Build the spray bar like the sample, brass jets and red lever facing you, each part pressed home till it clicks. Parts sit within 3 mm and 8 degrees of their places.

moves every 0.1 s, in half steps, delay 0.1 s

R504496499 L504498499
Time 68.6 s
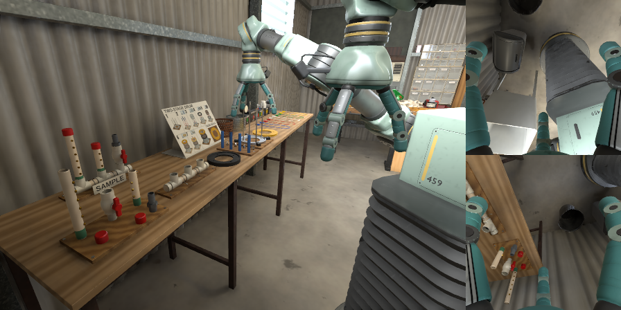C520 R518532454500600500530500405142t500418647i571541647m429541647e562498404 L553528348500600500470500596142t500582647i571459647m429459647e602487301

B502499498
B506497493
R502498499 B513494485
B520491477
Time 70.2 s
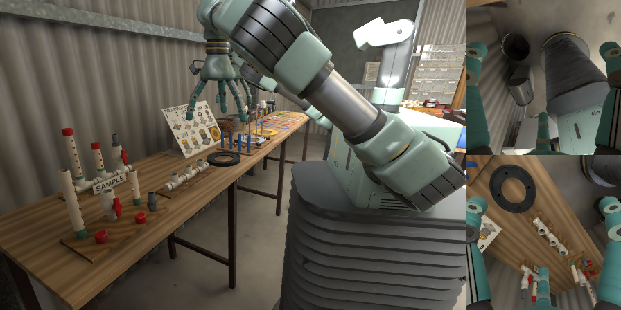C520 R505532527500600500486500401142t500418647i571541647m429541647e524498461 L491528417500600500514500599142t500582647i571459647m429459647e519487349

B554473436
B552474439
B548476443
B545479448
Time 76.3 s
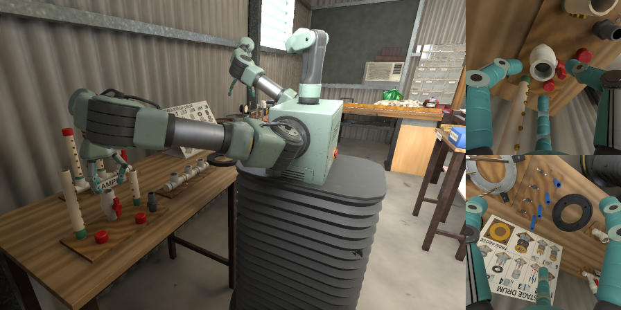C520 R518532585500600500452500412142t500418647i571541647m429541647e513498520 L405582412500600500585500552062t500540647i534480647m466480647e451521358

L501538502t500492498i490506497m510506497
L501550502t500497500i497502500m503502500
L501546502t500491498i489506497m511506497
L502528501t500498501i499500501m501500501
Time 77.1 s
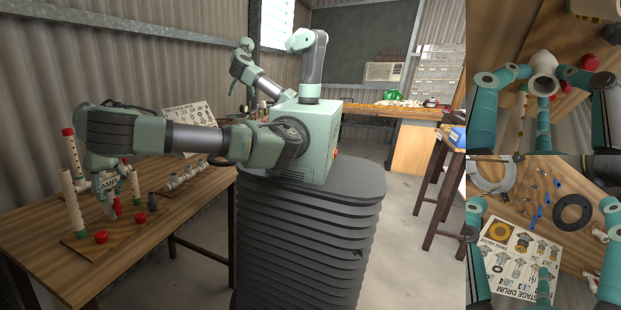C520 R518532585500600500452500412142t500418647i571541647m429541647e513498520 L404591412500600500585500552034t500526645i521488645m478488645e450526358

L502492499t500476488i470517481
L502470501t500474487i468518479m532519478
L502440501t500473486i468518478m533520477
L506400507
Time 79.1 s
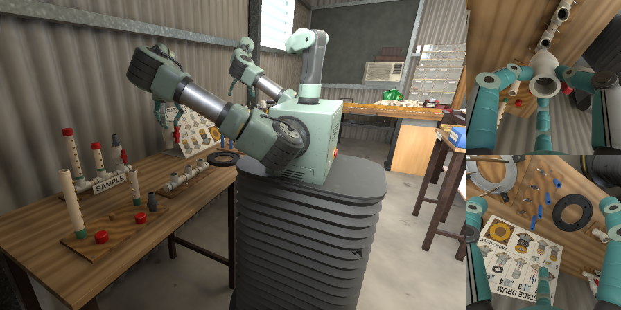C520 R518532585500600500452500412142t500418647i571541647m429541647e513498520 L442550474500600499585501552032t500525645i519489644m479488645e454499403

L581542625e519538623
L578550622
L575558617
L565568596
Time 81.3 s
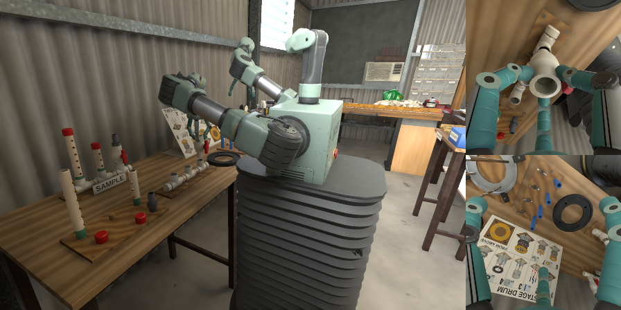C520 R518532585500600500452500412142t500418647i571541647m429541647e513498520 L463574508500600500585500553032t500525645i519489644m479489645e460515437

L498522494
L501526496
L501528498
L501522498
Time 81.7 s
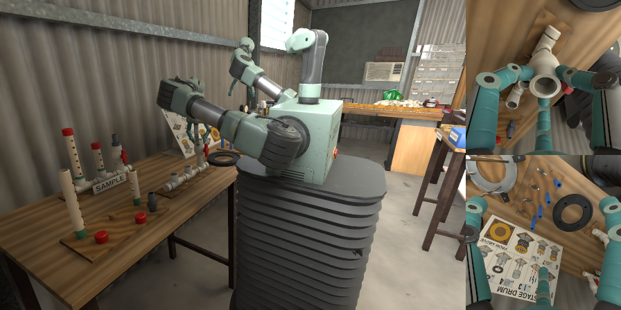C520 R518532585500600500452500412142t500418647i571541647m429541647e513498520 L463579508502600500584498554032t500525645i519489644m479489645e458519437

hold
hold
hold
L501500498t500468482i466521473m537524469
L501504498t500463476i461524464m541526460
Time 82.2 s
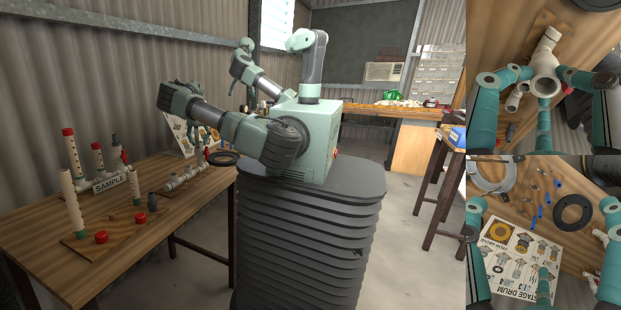C520 R518532585500600500452500412142t500418647i571541647m429541647e513498520 L463581508502600500584498554032t500525645i519489644m479489645e458520437

L501514498t500462475i460524463m542527459
L501520496
L501526496
L501534496
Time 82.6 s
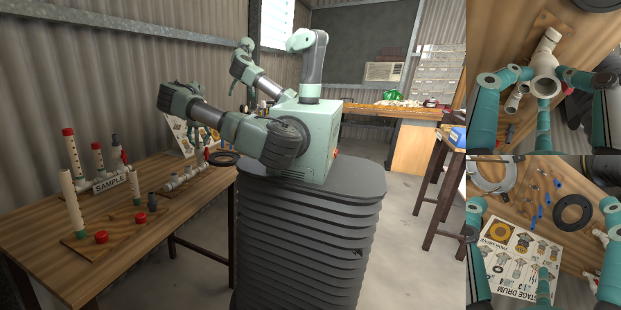C520 R518532585500600500452500412142t500418647i571541647m429541647e513498520 L463582508502600501584498554031t500525645i518489644m479488644e457521437

L501538496i460524462m543524461
L501538496
hold
hold
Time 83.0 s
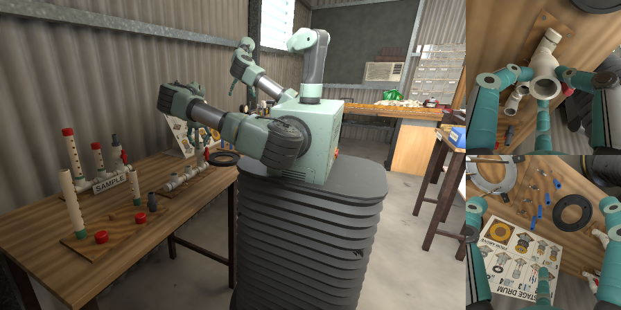C520 R518532585500600500452500412142t500418647i571541647m429541647e513498520 L463583508502600501584498554031t500524644i518488643m480487644e457522437

hold
L500522494
L500508494
L501498496
L501492496
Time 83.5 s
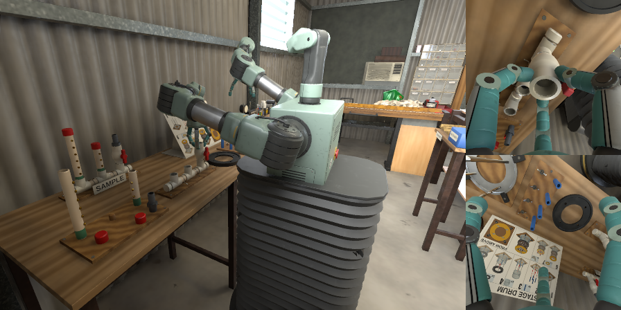C520 R518532585500600500452500412142t500418647i571541647m429541647e513498520 L463583508502600501584498554030t500525644i518489643m480487644e457521437

L503490495
hold
hold
L503494495t500471483i467520474m535521473
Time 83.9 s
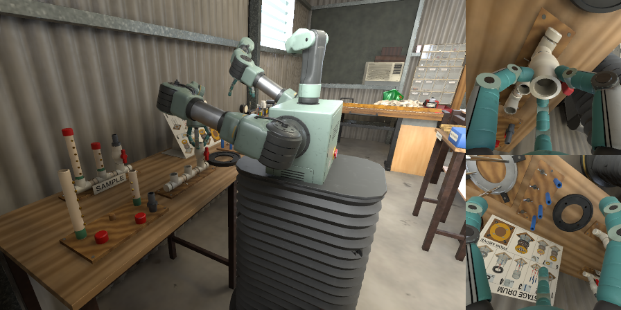C520 R518532586500600500452500412142t500418647i571541647m429541647e513498520 L463582508502600500584498554031t500525644i518489643m480487644e458521437

Lt500489496i487508494m514508494
L501496496t500501500i500500501m500500501
Lt500502500i501499500m499499500
L501496496t500502499i501499499m498499499
L501490496t500503499i502498499m497498499
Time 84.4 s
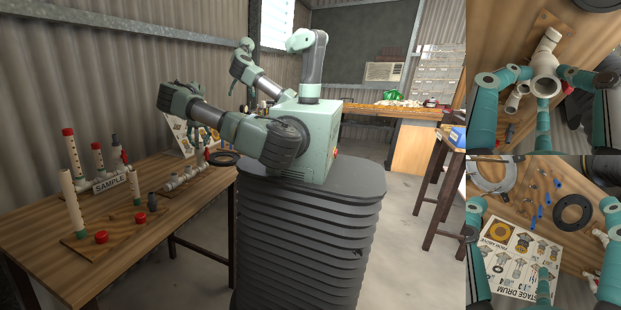C520 R518532585500600500452500412142t500418647i571541647m429541647e513498520 L463582508502600500584498554036t500528645i521488645m478486645e458521437

L501470496t500506501i507496501m494497501
L500448492t500507502i509495502m494497502
L491440467500494500500t500504502i507497502m495498502
L480450435500484500500
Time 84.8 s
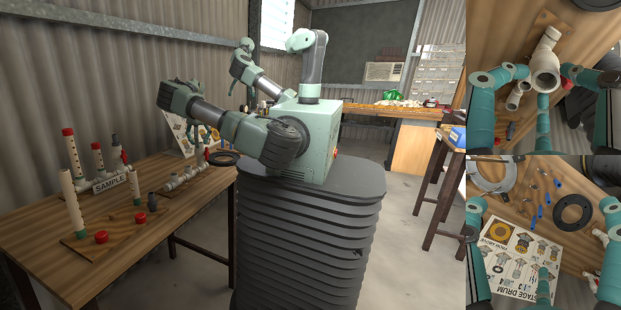C520 R518532585500600500452500412142t500418647i571541647m429541647e513498520 L463578507502600500584498554048t500534646i526484645m473484646e458518437

L465470393500462500500e453494403
L453488364500440500500t500496500i498502501m504502500e443506372
L446502347500424500500t500495500i497502501e442520354
L445510341498418501500t500495500i496502500e453520349
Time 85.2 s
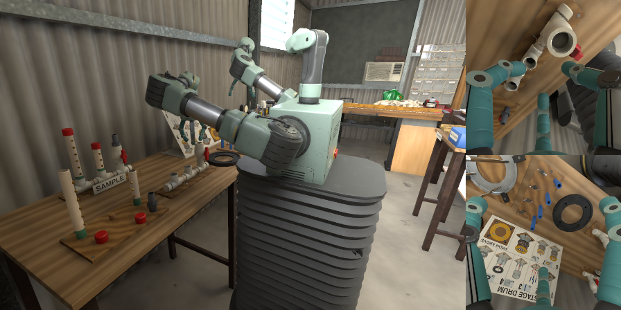C520 R518532585500600500452500412142t500418647i571541647m429541647e513498520 L457572490502600501569498572049t500533646i529484647m472484647e450515416

L447516342498418501500t500495499i493504498m507504498
L448520344498418501500t500484494i479512490m521512490
L448524344498416501500t500500501i500500501m499500500
L446528345498416501500i505497502
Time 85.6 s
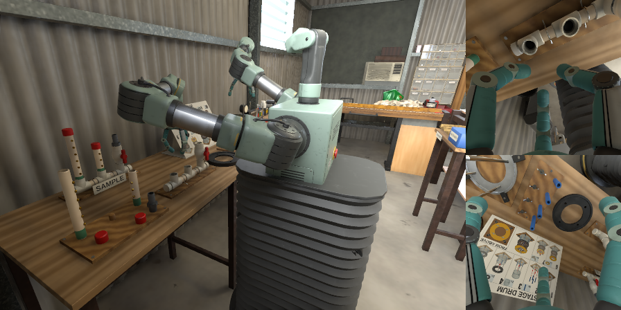C520 R518532585500600500452500412142t500418647i571541647m429541647e513498520 L448575467501600501534499594031t500525645i520489644m481489644e445518396

L446532347498416501500t500508503
L449536350498420501500
L455542363498432501500
L463548384498448501500
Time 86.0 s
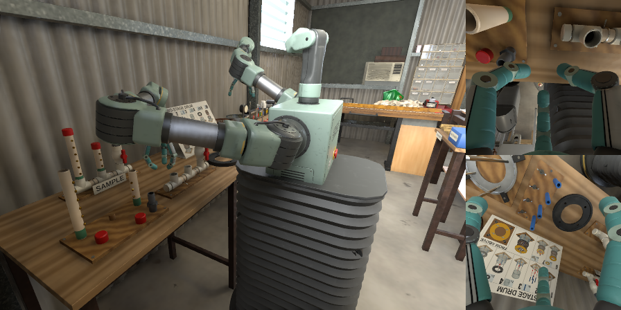C520 R518532585500600500452500412142t500418647i571541647m429541647e513498520 L438581437500600501480499598041t500529647i524486646m475486646e447526364

L475550422498470501500
L487548458498486501500
L496532486
hold
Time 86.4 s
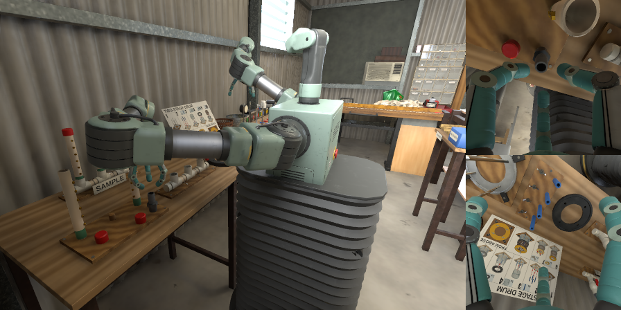C520 R518532585500600500452500412142t500418647i571541647m429541647e513498520 L433590424500600500462500592041t500529647i525486646m475486646e450532355

hold
hold
hold
hold
hold
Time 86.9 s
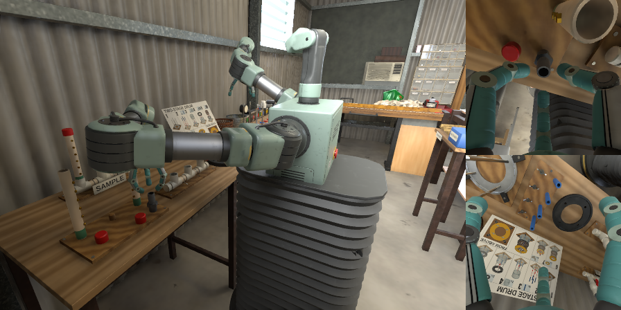C520 R518532585500600500452500412142t500418647i571541647m429541647e513498520 L433591424500600500462500592041t500529647i525486646m475486646e450532355

L503498503
hold
L503498503
hold
hold
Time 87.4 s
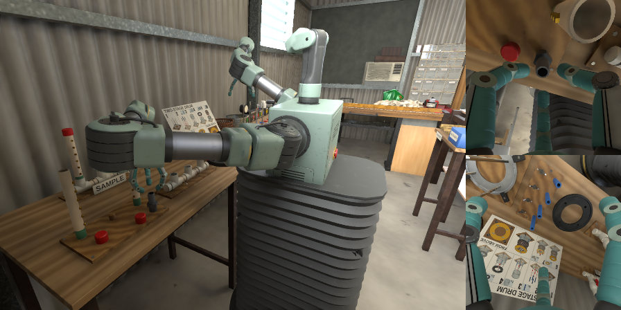C520 R518532585500600500452500412142t500418647i571541647m429541647e513498520 L433591425500600500462500593041t500529647i525486646m475486646e449532356

L502510499t500498500i499501500m502501500
L504524499t500497499i497502499m503502499
L504540499t500489496i488507495m513507495
L504546499t500498499i498501499m502501499
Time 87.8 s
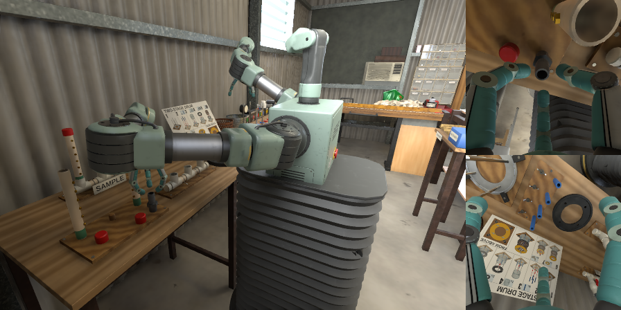C520 R518532585500600500452500412142t500418647i571541647m429541647e513498520 L434594425500600500462500593037t500526646i523487646m477487646e449533356

L504542499t500491497i489506496m511506496
L504532499501500502500t500502502i503498503m497499503
L504518499t500493502i495503503m505503503
Lt500502501i501500501m499500501
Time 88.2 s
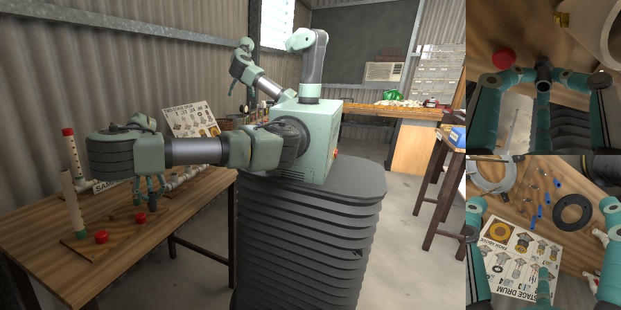C520 R518532585500600500452500412142t500418647i571541647m429541647e513498520 L434601424500600500462500592024t500520646i517490646m483490646e449537356

Lt500489496i486508493m514508493
Lt500481490i476514484m524514484
Lt500478489i474514483m526515482
L502492499
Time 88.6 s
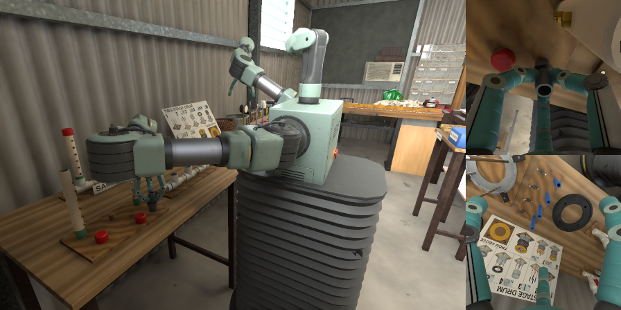C520 R518532585500600500452500412142t500418647i571541647m429541647e513498520 L434601424499600500462500592015t500516645i513493644m486492644e449538355

L502472499
L503450503t500481490
L511428524
L520418551
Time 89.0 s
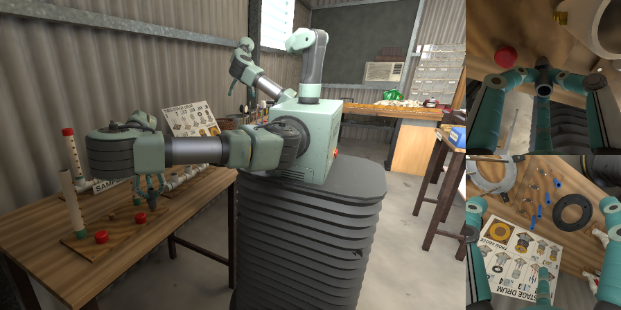C520 R518532585500600500452500412142t500418647i571541647m429541647e513498520 L434595425499600500462499592015t500516645i513493644m486492644e449534356

L533416584
L542418609
L549422628
L550428634
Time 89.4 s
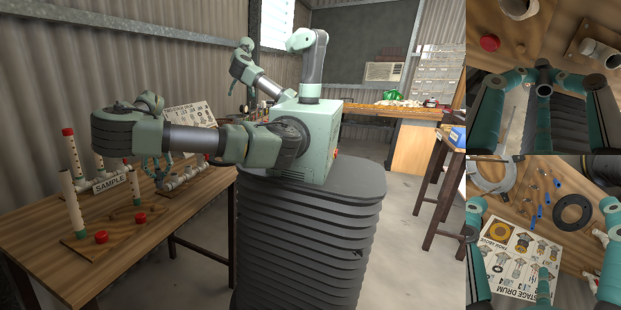C520 R518532585500600500452500412142t500418647i571541647m429541647e513498520 L440582441499600500462500592015t500516645i513493644m486492644e445526371

L553432635
L553436635t500481489i475511484
L551438635
L551440637
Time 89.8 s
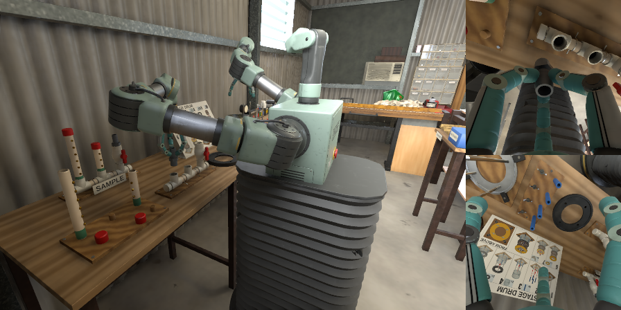C520 R518532585500600500452500412142t500418647i571541647m429541647e513498520 L448571465500600500462500592015t500516645i513493644m486492645e445519395

L551442637
L553444637
L553448635
L550456632
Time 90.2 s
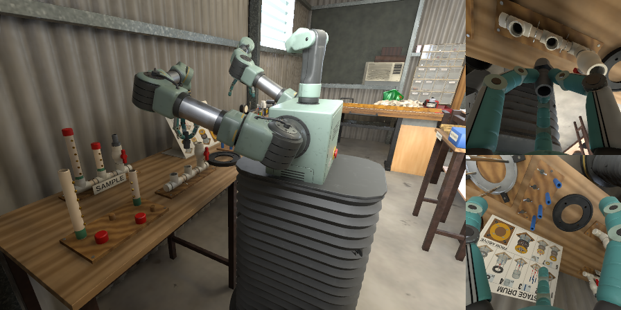C520 R518532585500600500452500412142t500418647i571541647m429541647e513498520 L457562488500600500462500592015t500516645i513493644m486492645e452511419

L544472619
L539488597
L525510562
L513522532
